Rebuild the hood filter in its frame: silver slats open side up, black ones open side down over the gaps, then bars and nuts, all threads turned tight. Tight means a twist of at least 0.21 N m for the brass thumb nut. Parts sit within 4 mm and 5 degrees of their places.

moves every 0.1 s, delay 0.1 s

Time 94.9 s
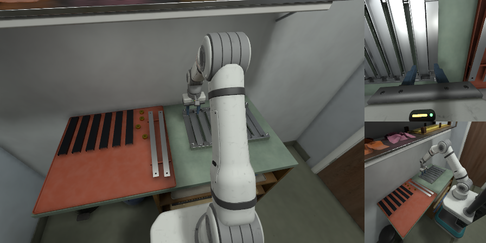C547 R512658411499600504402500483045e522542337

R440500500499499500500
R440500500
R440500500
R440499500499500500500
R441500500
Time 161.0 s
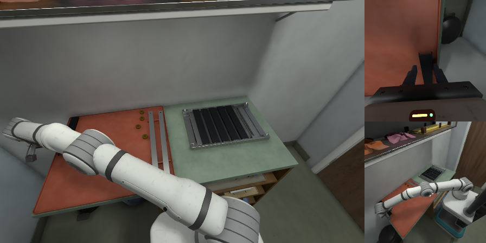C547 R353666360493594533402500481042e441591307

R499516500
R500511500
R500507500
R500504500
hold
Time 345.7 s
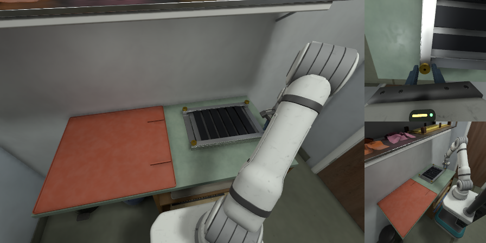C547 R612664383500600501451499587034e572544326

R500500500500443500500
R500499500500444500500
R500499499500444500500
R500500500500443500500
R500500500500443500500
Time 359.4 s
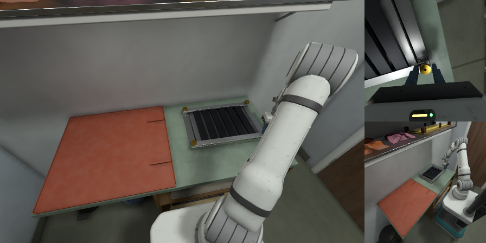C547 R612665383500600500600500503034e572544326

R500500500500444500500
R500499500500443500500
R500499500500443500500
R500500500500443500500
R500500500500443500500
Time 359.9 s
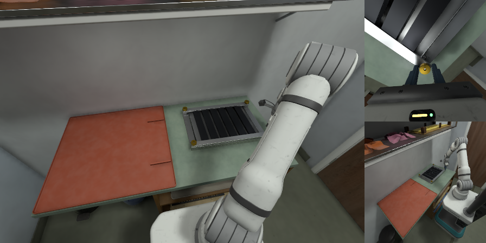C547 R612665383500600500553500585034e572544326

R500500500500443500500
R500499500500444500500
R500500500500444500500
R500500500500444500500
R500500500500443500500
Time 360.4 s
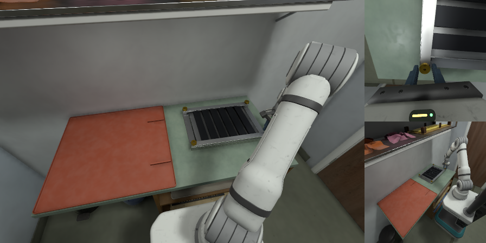C547 R612665383500600501459500591034e572544326

R500500500500443500500
R500500500499443500500
R500500499499444500500
R500500500500443500500
R500499500500443500500
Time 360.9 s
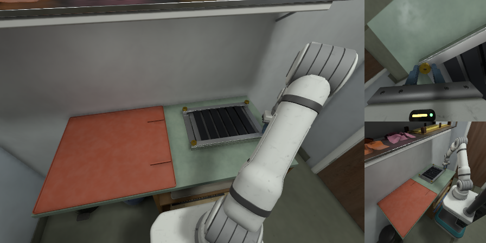C547 R612665383500600500401500517034e572544326

R500499500500443500500
R500500500500444500500
R500500500500444500500
R500500500500443500500
R500500500500443500500
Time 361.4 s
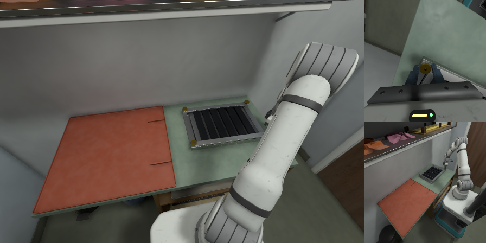C547 R612665383500600500431500428034e572544326

R500500500500443500500
R500500499500444500500
R500499500500444500500
R500499500500455500500
R500500500500476500500
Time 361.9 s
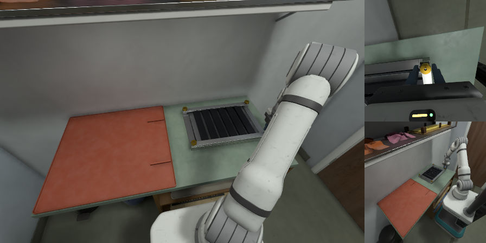C547 R612665383500600500521500402034e572544326

R500500500500493500500
hold
R500500500500500500466
hold
hold
hold
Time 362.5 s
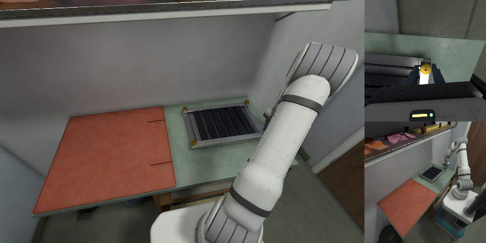C547 R612665383500600500533500406029e572544326

hold
hold
R500499501500512500500
R500499501500533500500
R500499501501549500500
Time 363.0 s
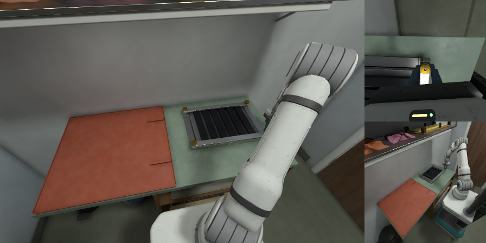C547 R612665383500600500523500403025e572544326

R500499501500556500500
R500499501500557500500
R500499501500557500500
R500499501500557500500
R500499501500558499500
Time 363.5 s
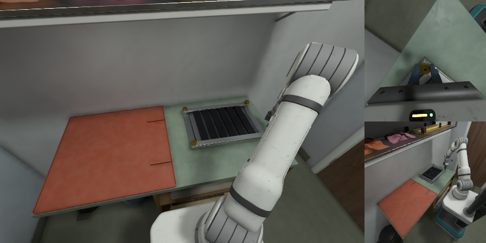C547 R612665383499600500434500425025e572544326

R500499501500558499500
R500499501500557500500
R500499501501557500500
R500499501501557500500
R500499501500557500500
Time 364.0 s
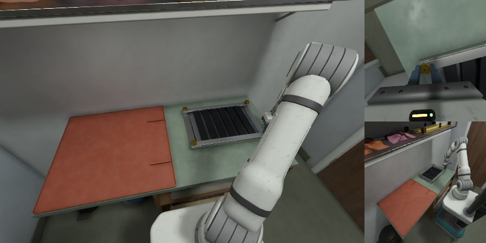C547 R612665383500600500401500513025e572544326

R500499501500557499500
R500499501500557499500
R500499501500557499500
R500499501500557499500
R500500501500556499500
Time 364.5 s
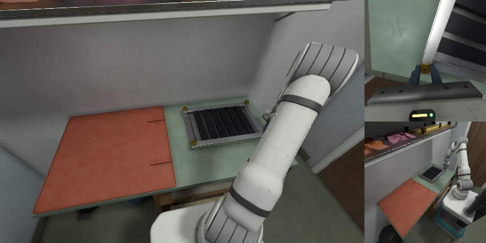C547 R612665383500600500456500590025e572544326

R500500501500556499500
R500499501500557500500
R500499501500557500500
R500499501500557499500
R500499501500557499500
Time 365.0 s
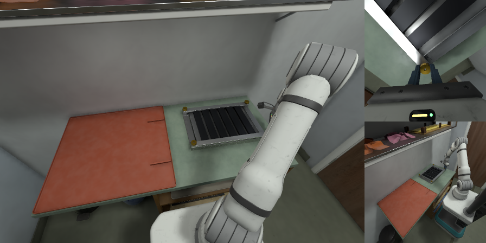C547 R612665383500600500559500581025e572544326

R500499501500557500500
R500499501501556500500
R500499501500556500500
R500499501500557500500
R500499501500557499500
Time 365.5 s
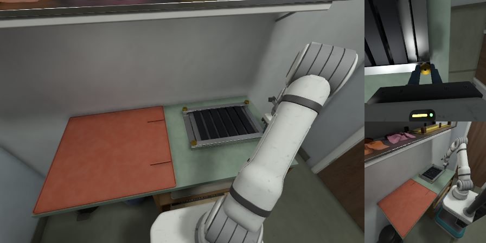C547 R612665383500600500600500506025e572544327

R500499501500545499500
R500499501500524500500
hold
hold
R500499501500500500510
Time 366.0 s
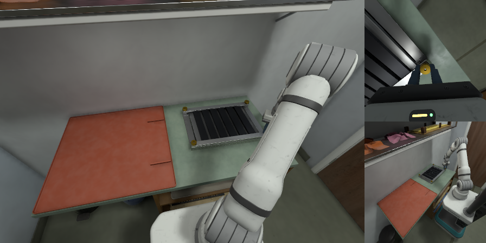C547 R612665383499600500590500457025e572544327

R500499501500500500509
hold
R500500500
R500500499500496500500
R500500499500478500500
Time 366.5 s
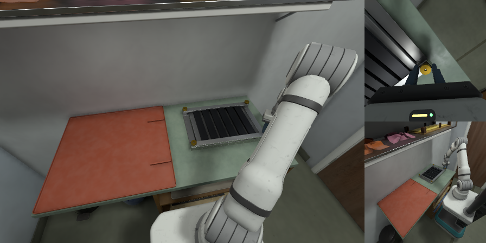C547 R612665383499600500590500457034e572544327

R500500500500458500500
R500500500500446500500
R500500500500443500500
R500500499500443500500
R500500500500443500500
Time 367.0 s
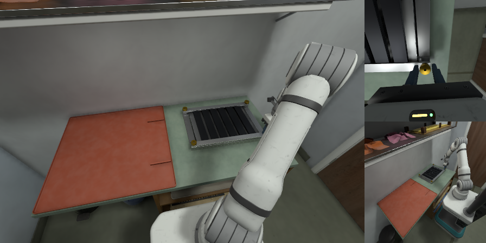C547 R612665383500600500595500532034e572544326

R500500500500444500500
R500499500500444500500
R500499500500443500500
R500500500500443500500
R500500500500443501500
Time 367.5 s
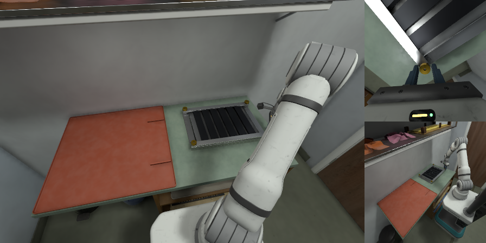C547 R612665383501600500526500597034e572544326

R500500500500444501500
R500500500500444500500
R500500500500443500500
R500500500500443500500
R501499500500443500500
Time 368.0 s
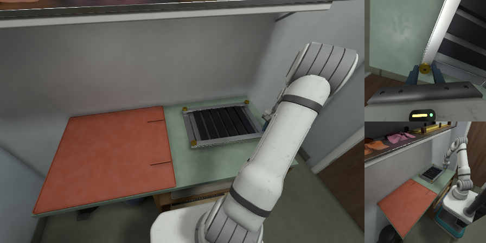C547 R612665383500600500434500575034e572544326

R500500500500444500500
R500499500500444500500
R500500500500443500500
R500500500500443500500
R500500499500443500500
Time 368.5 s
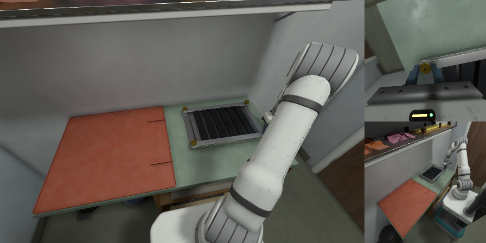C547 R612665383499600500401500487034e572544326

R500500500500444500500
R500499500500444500500
R500500500500443500500
R500500500500443500500
R500500500500443500500
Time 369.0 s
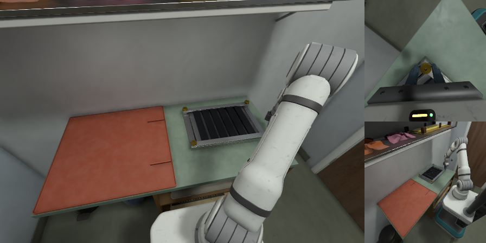C547 R612665383499600500455500410034e572544326

R500499500500443500500
R500499500500447500500
R500500499501466500500
R500500500501486500500
hold
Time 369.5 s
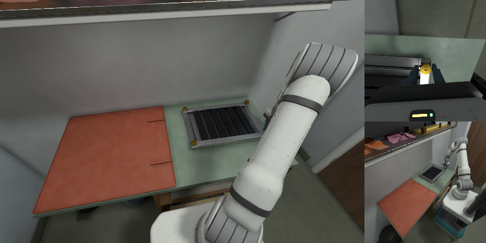C547 R612665383500600500532500405034e572544326

R500500500500500500466
hold
hold
hold
hold
hold
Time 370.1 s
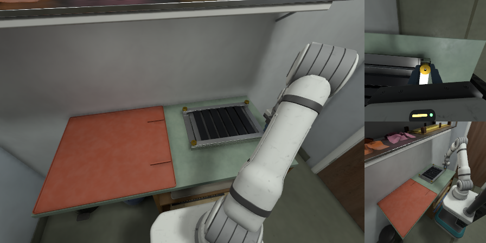C547 R612665383500600500533500406025e572544326

R500499501500503500500
R500499501500521500500
R500499501500542500500
R500499501500554500500
R500499501500556500500
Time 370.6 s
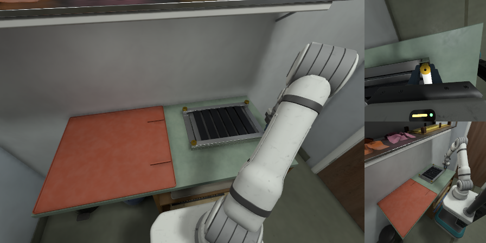C547 R612665383500600500497500400025e572544326

R500499501500556500500
R500499501500557500500
R500499501500557500500
R500499501500557500500
R500499501500557500500
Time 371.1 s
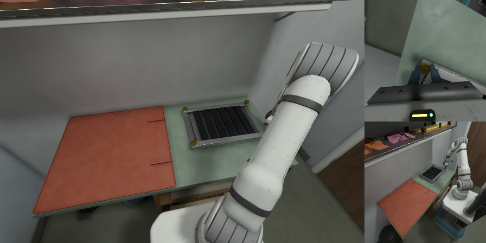C547 R612665383500600500416500445025e572544326

R500499501500557500500
R500499501500557500500
R500499501500557500500
R500499501500557500500
R500499501500557500500
